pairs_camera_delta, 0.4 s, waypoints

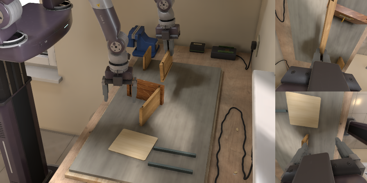R -65 23 1255, 1 85 53, -100 -4 8, 94. L 139 -172 1472, 12 85 52, -94 -7 32, 11. Base. Camera 846, -1 -85 -53

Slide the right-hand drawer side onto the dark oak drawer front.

R: position x=+25 y=+55 z=-28 rotation rx=+0.0 ry=-28.4 rz=-18.3 | L: position x=-103 y=+33 z=-50 rotation rx=+1.4 ry=+2.2 rz=+5.9 grip=-11 | base forward=+0 left=+0 turn_left=+0.0
